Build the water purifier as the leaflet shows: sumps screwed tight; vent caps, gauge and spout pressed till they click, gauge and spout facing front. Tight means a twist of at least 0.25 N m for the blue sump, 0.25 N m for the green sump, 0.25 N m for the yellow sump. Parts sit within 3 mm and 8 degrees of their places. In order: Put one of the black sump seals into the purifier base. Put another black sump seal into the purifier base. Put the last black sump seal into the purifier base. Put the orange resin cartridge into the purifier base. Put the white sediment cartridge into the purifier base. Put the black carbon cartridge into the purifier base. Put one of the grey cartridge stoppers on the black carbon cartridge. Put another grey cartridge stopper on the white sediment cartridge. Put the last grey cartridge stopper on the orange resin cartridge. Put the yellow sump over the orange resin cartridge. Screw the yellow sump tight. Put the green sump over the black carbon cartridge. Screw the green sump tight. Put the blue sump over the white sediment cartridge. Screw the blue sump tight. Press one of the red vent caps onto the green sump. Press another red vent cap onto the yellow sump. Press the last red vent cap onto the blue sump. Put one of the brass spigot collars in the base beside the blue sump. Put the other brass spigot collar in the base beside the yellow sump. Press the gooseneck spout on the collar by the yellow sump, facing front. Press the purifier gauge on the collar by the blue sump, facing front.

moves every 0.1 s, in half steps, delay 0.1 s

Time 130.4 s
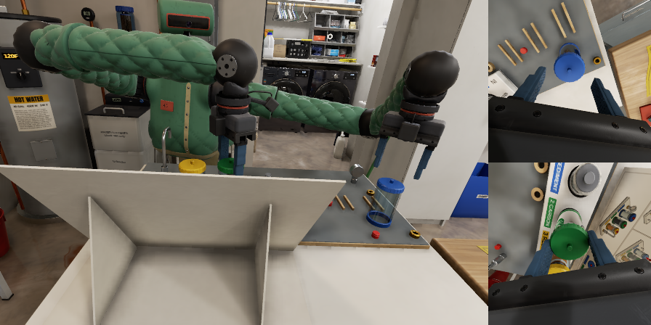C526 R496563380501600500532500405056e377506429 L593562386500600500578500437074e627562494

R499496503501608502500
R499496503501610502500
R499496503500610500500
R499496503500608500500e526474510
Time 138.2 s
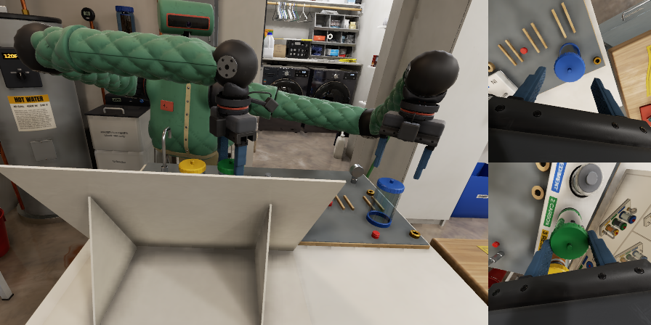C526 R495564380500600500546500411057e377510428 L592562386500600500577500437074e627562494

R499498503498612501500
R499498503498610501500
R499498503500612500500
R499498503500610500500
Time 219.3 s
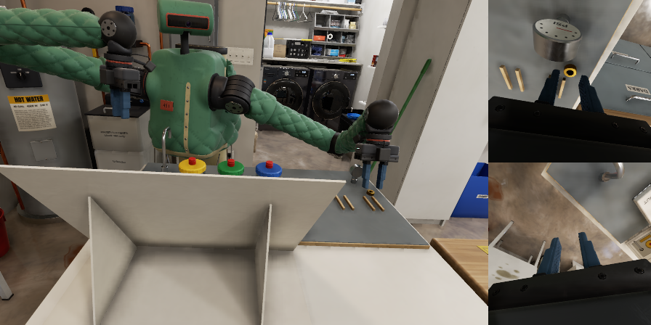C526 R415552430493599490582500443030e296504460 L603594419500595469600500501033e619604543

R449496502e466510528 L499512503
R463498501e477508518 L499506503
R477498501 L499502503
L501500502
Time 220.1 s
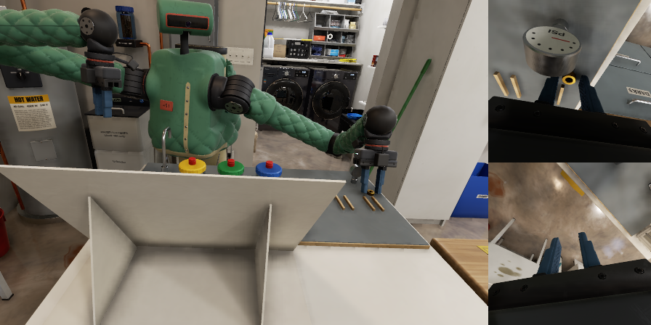C526 R404552430493599490582500443030e287506468 L603597419500595469600500501033e618606545

L499494503500500500500
hold
L498494501
L496478502
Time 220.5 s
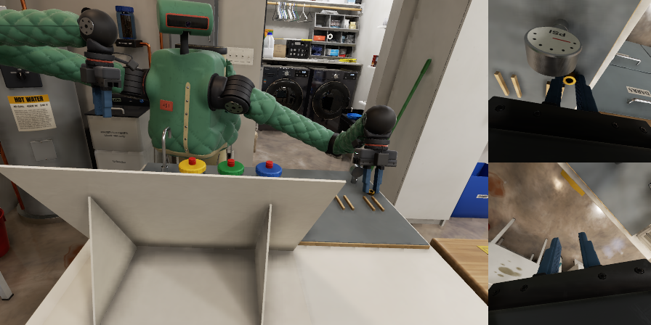C526 R404552430493599490582500443030e286506468 L603597419500595469600500501021e618606545

L494456502
L486426502e521460467
L476406499e532428469
L458404498e532424458
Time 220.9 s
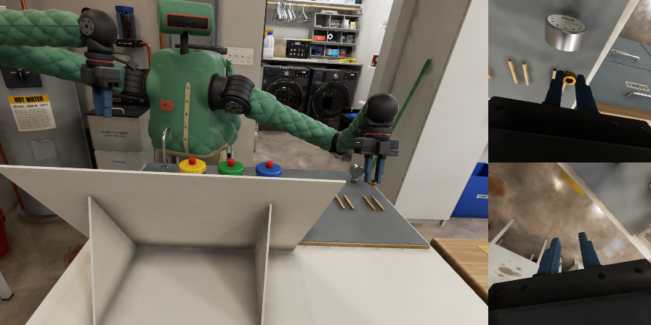C526 R404552430493599490582500443030e286506468 L601586419500595469600500501021e620602541

L442406497e525442448
L426418495e520452439
L417430494e517448432
L408442494e515446435
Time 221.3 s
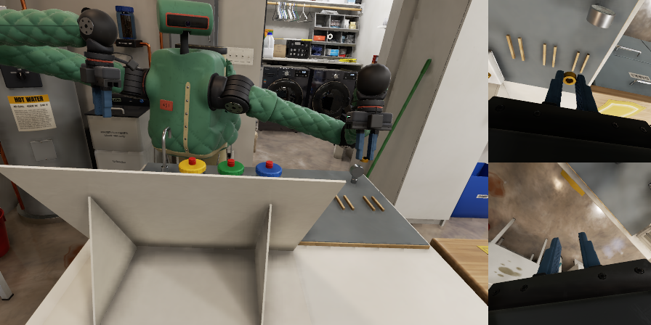C526 R404552430493599490582500443030e286506468 L585566417501595469600500501021e627586528

L401452492e513444434
L397460492e508438433
L397468492501498502500e505436430
L396472490501492502500e503428427
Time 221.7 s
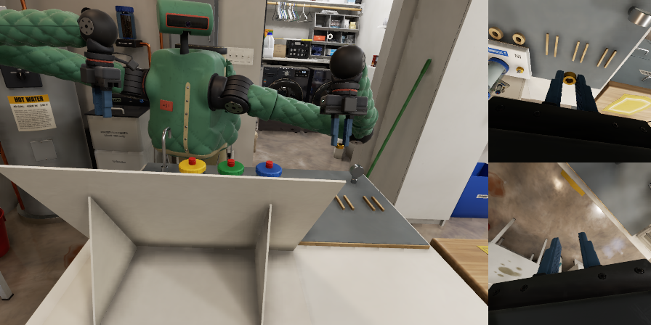C526 R404552430493599490582500443030e286506468 L566558415501595469600499502021e629577517

L395474488501486502500e501420421
L394472487503484501500
L396474486503482503500
L397472483503478503500
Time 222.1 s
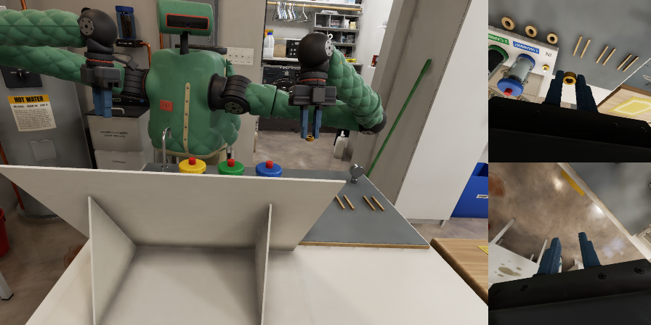C526 R404552430493599490582500443030e286506468 L541553411504596471599500514021e628555495

L400472480503476501500
L398472476501474502500
L398472474501472502500
L401474473503470501500
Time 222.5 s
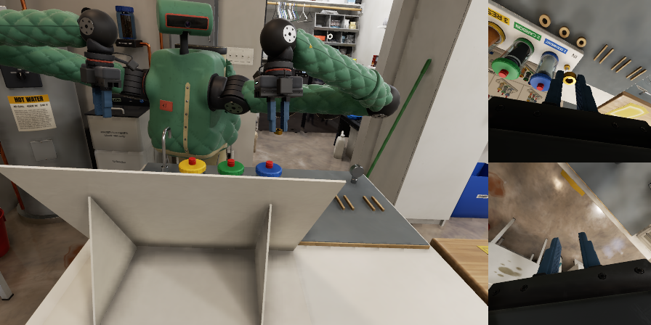C526 R404552430493599490582500443030e287506468 L519548406509596474594500534021e620532475

L400472469503468501500
L401472466501466502500
L405472467500464500500
L404476465500464500500e409398424
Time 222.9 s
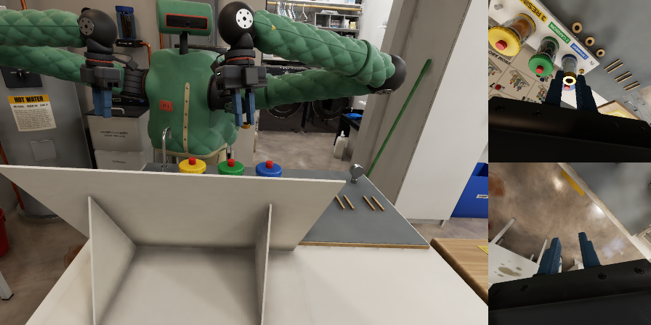C526 R404552430493599490582500443030e287506468 L498542398515597479582500557021e605509457

L403478461500464500500e401394431
L403488461497466499500e398410435
L405504462497468499500e397436431
L410526462497468499500e400458430
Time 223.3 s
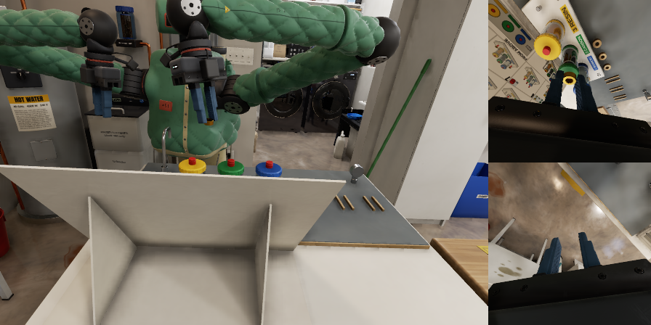C526 R404552430493599490582500443030e287506468 L479540390520596483567499574021e589492446

L420546467497470499500e408476433
L434568472497474499500e418494435
L449582478497478499500e432510442
L464594487497480499500e445522447
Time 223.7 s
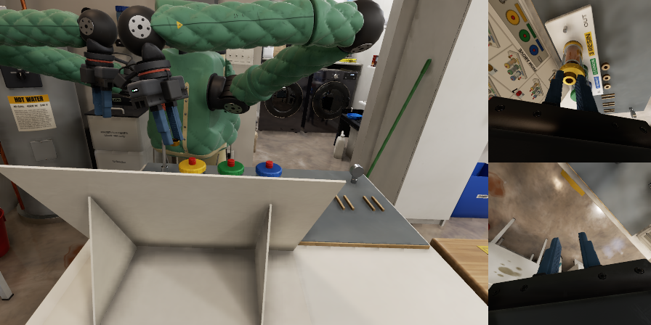C526 R404552430493599490582500443030e287506468 L463552382525596487549499587021e569485433

L477598492497480499500e454530452
L486592497497484499500e462530457
L491578499497488499500e472530464
L494556502497492499500e477526473
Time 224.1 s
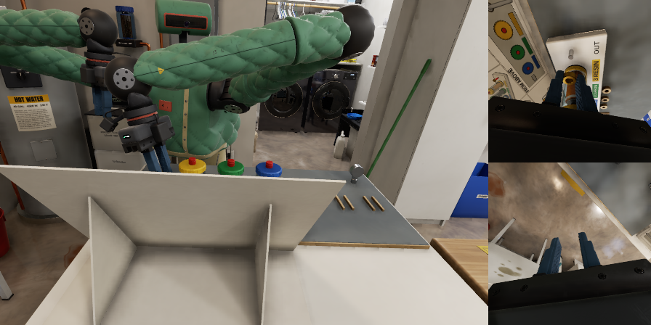C526 R404552430493599490582500443030e287506468 L458573380528595489537500593021e560489424

L499536503499494498500
L499516503
hold
hold
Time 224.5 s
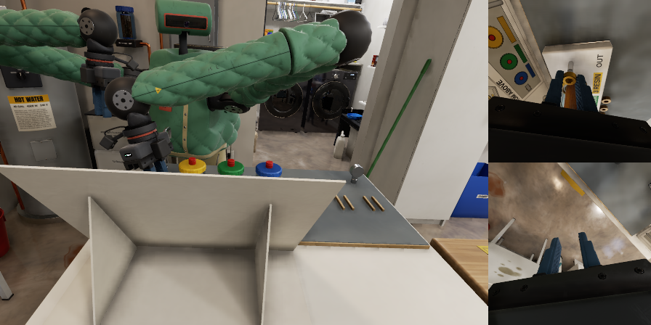C526 R404552430493599490582500443030e287506468 L458581380529595490533500594021e558492421

hold
L497502503
L497508503
L497512503
L499514503
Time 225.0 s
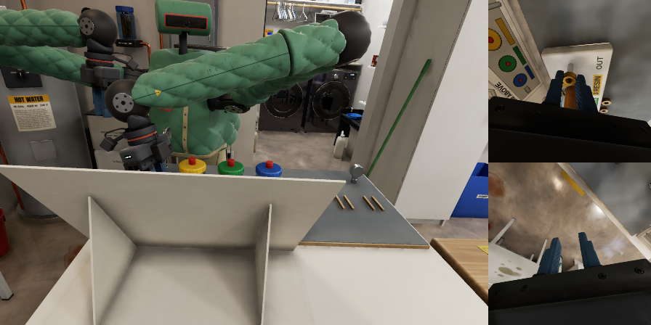C526 R404552430493599490582500443030e287506468 L458583380529595490533500594021e558493420

L499516503
L499518503
L499518503
L499514503
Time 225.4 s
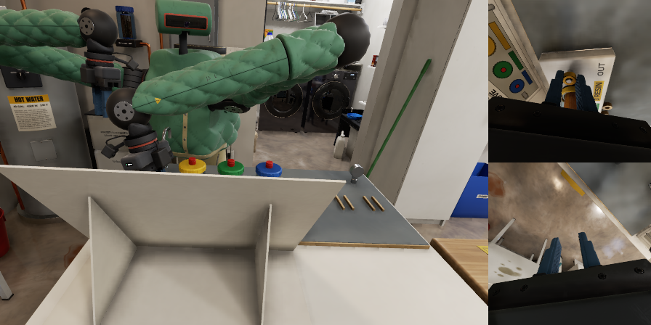C526 R404552430493599490582500443030e287506468 L458587380529595490533500594021e557494420

L497508503e494518487
L497504503e494518487
Le494510492
hold
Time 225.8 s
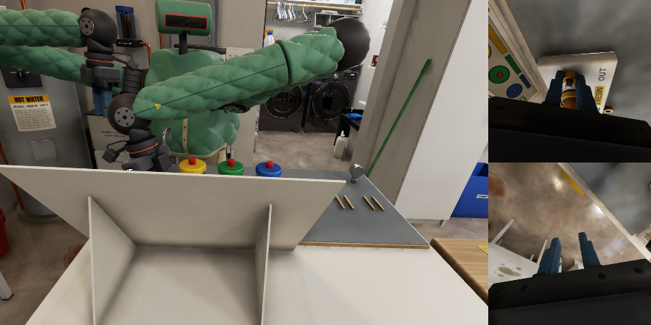C526 R404552430493599490582500443030e287506468 L458589380529595490533500594021e557496419

hold
L499496503500500500510
hold
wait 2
L499486503
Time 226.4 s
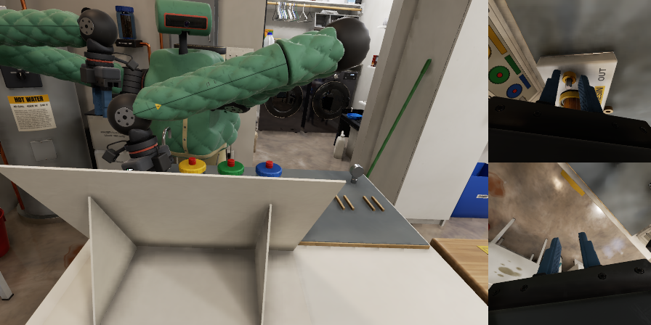C526 R404552430493599490582500443030e287506468 L458589380529595490533500594031e557496419

L499466503
L499438503501504502500
L500410504503510501500e507476517
L502392506504516500500e511474519
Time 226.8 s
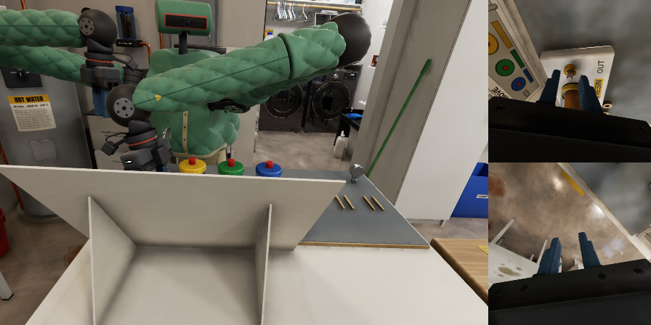C526 R404552430493599490582500443030e287506468 L458582380529595490534500594031e558493421

L506388508506520499500e511474521
R510498502 L515388509509520501500e517478523
R527498502 L524390511509522501500e525482528
R553498501 L540396518509526501500e536490533
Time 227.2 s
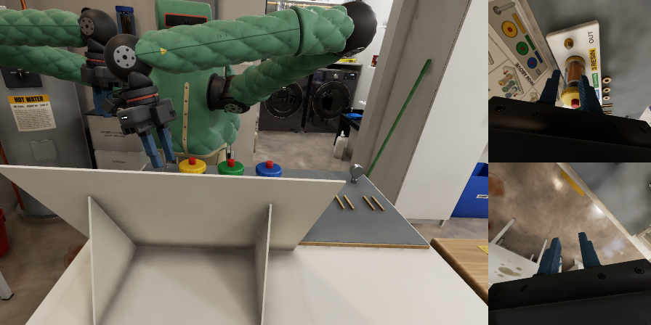C526 R405552430493599490582500443030e288505467 L460559381527596490547496588031e563486428

R584498503 L555404527509528501500e547498539
R604496503 L572420530509530501500e557492552
R610496503 L585442535509532501500e565494561
R604498503 L593460540509534501500e575522557
